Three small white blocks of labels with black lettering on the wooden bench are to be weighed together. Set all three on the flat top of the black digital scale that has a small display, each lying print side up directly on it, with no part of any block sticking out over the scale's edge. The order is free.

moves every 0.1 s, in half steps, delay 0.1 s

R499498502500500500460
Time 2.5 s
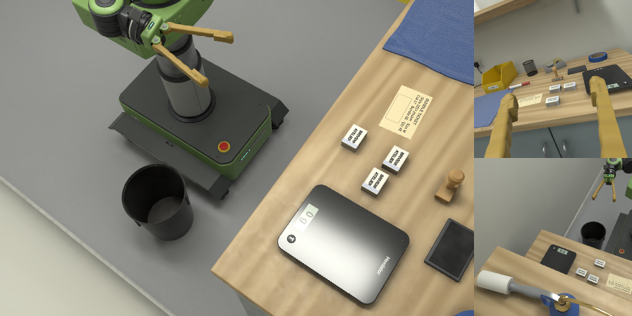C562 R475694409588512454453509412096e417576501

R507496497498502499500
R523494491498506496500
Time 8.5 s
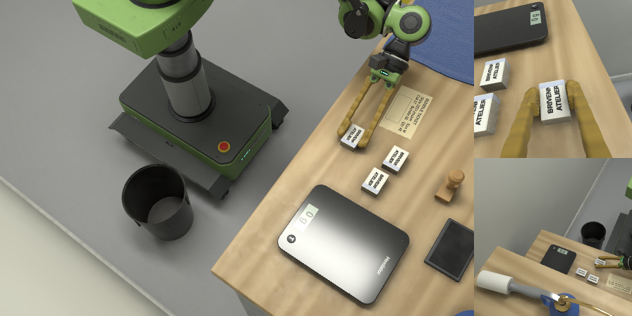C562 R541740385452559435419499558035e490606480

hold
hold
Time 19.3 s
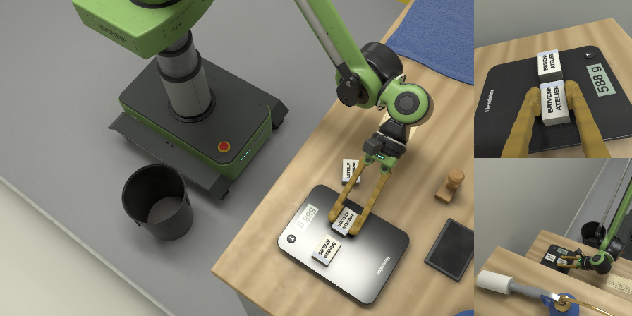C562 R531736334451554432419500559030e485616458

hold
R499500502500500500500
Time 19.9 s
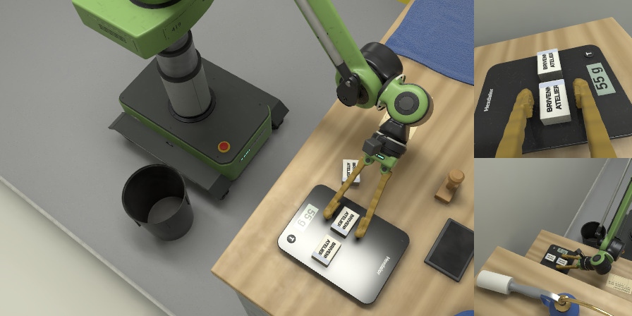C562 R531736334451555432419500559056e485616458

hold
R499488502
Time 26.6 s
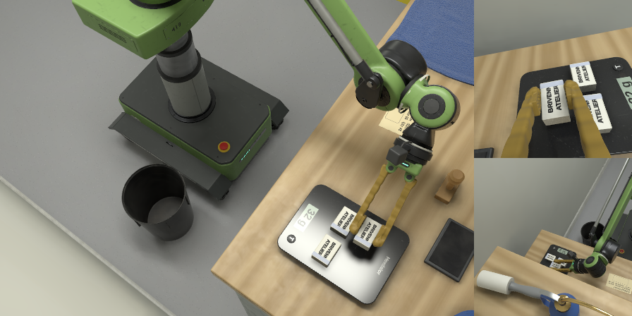C562 R540727323453558433418499557031e485617457

R500524476
R498514492
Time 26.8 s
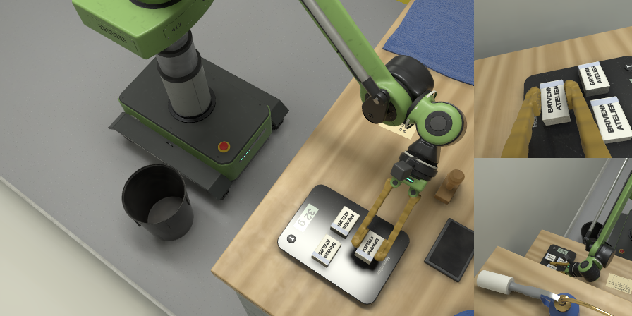C562 R541730319451557434419500559031e487623452

hold
hold
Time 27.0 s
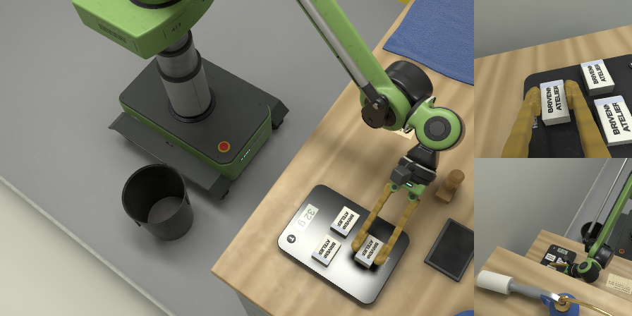C562 R540731318452556433419500559031e488624451

R499498502
R499500502
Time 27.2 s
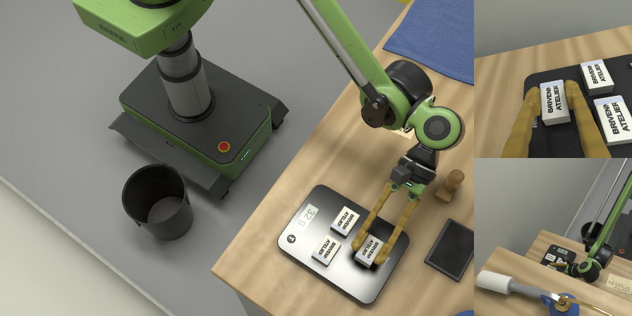C562 R540731318452557433419500558031e488624451

R499510502
R500520500
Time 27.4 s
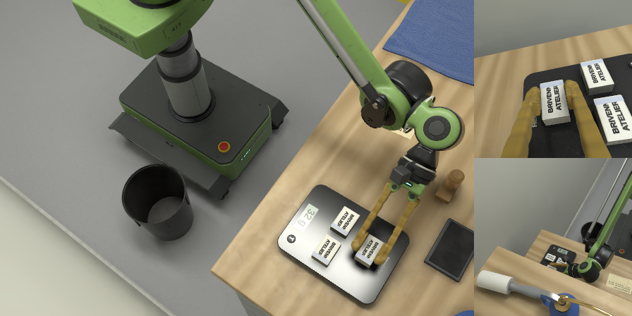C562 R540732318452557433419500558031e488624451

R500520500
R499516502
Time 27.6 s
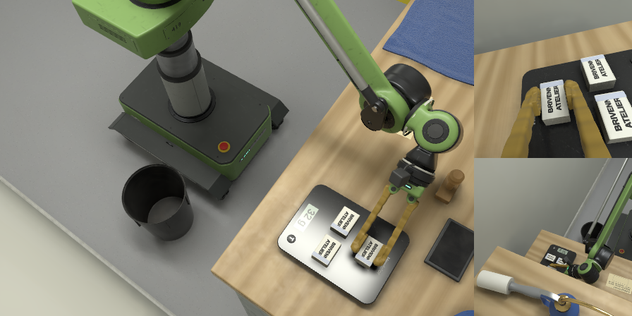C562 R541734318452556433419500558031e488626451

R499508502
R499502502501500498500
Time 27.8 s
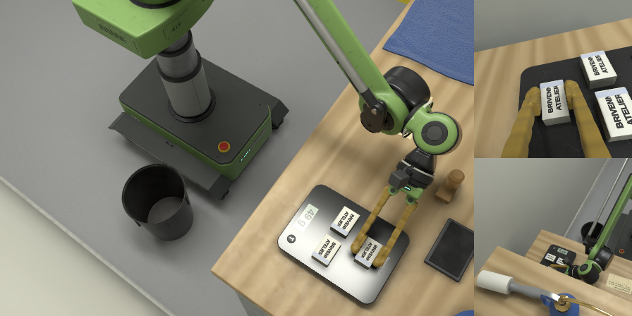C562 R541736318452556433419500558031e489627450

hold
hold
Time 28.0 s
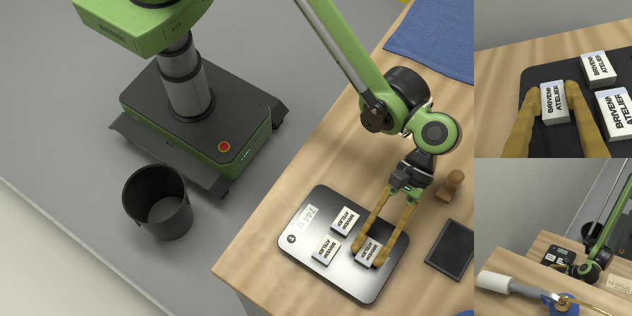C562 R541736318452557433419500558031e489627450

R500502500500500500525
hold
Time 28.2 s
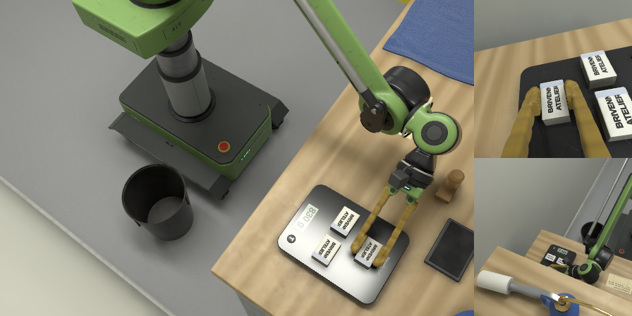C562 R541736318452557433419500558031e489627450

hold
hold
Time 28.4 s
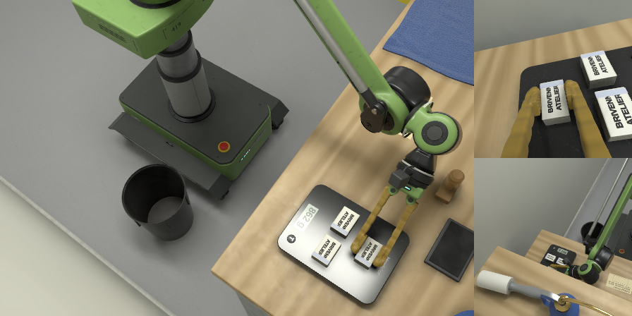C562 R541736318452557433419499558033e489627450

R497498501
hold
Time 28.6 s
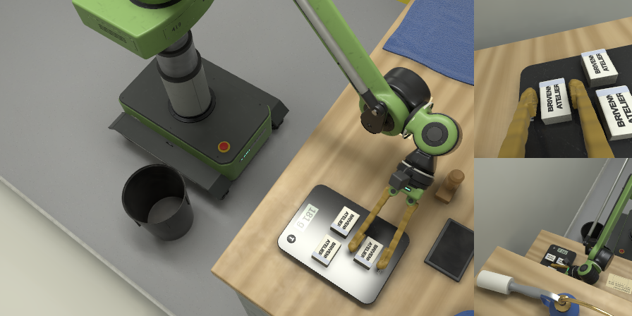C562 R541736318452557433419500558048e489627450

hold
hold
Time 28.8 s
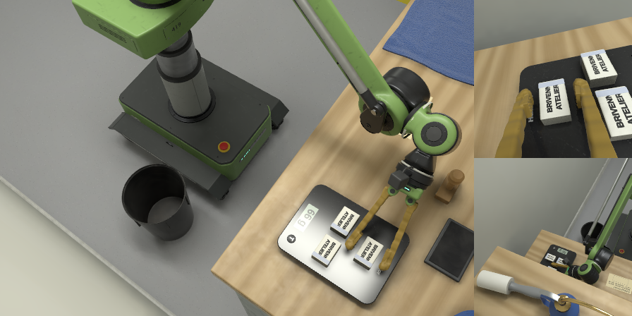C562 R541736318452557433419500558056e489627450

R501488503
R501474506
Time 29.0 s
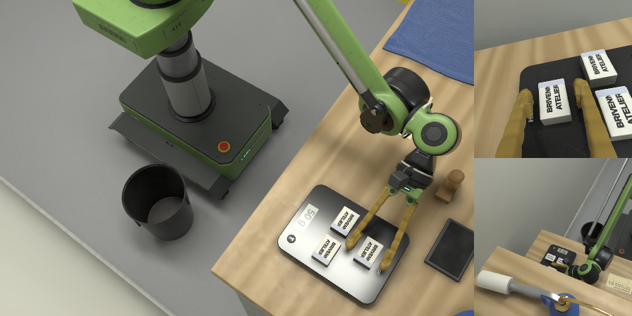C562 R541736318452557433419500558056e489627450

R506456512
R514440522
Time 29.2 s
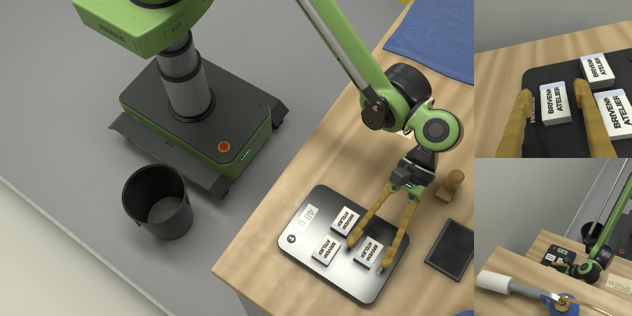C562 R541733319452557433419500558056e488626451

R524430536
R534428550
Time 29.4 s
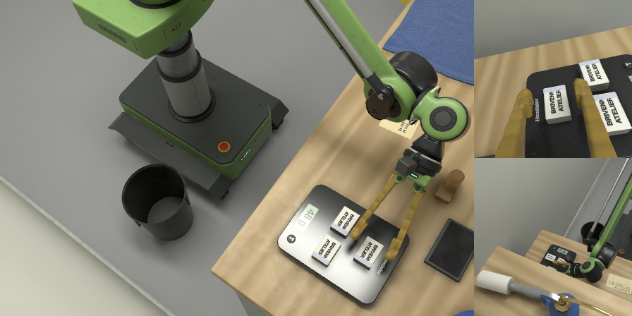C562 R543726322452557433419500558056e488622453

R539436556
R538448555
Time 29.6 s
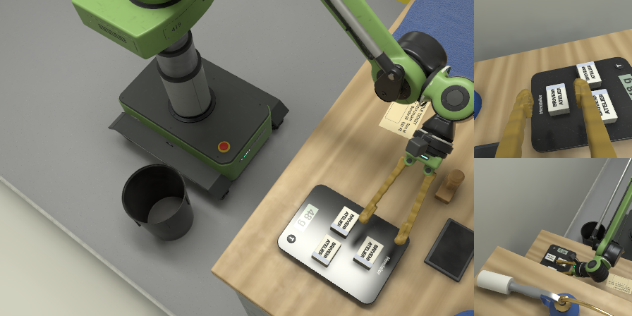C562 R546721326452557433419500558056e487618458

R533460544
R522472532
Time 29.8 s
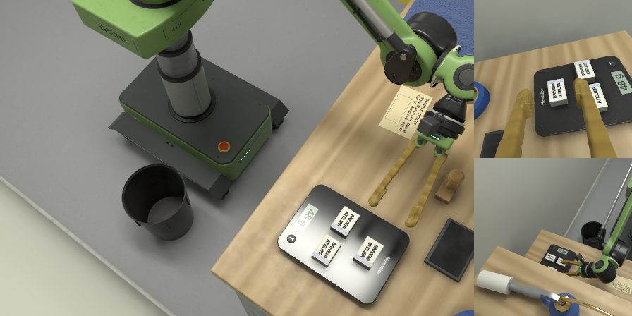C562 R550715332452557433419500558056e487615462

R511484520
R504492508
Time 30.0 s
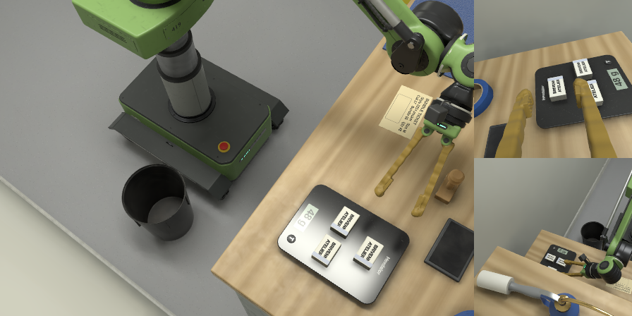C562 R554712336452557433419500558056e488614464

hold
hold
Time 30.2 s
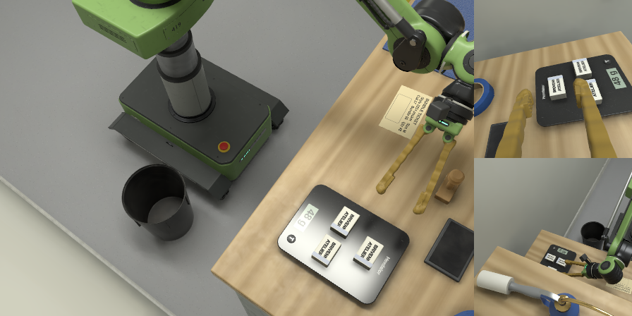C562 R554711336452557433419500558056e488613465

hold
hold
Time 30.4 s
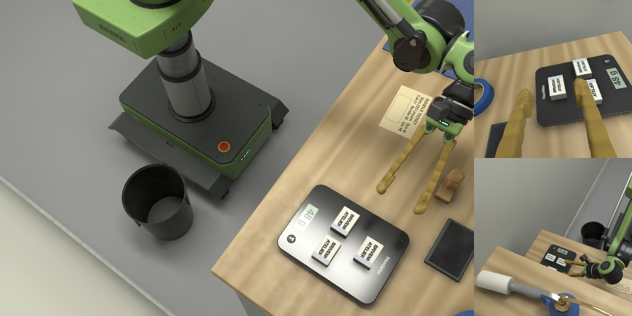C562 R554711336452557433419500558056e488614465

hold
hold
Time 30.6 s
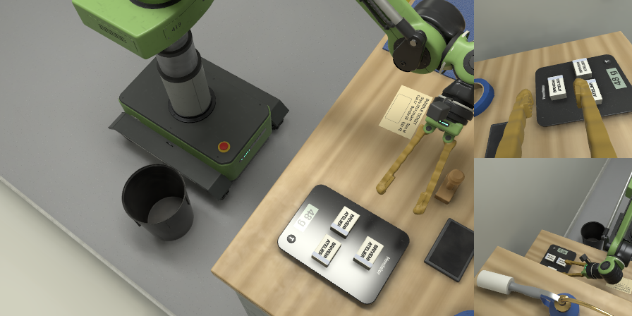C562 R554711336452557433419500558056e488614465

hold
hold
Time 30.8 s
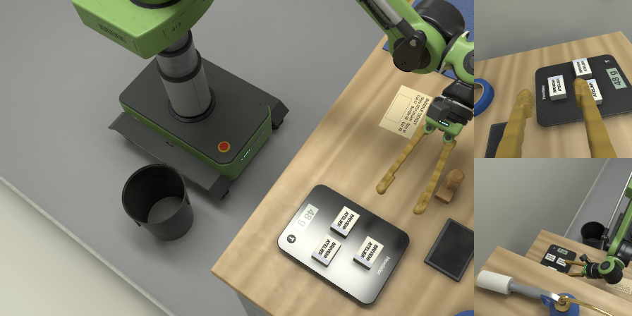C562 R554711336452557433419500558056e488614465

hold
hold
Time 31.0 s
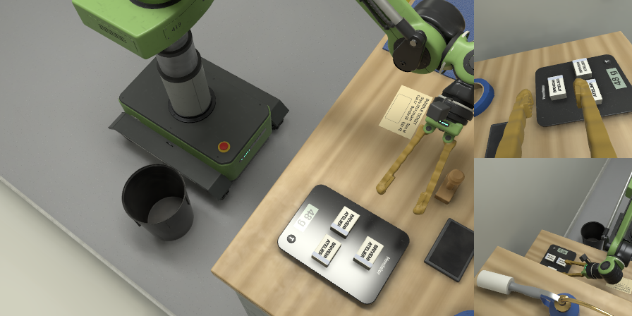C562 R554711336452557433419500558056e488614465

done
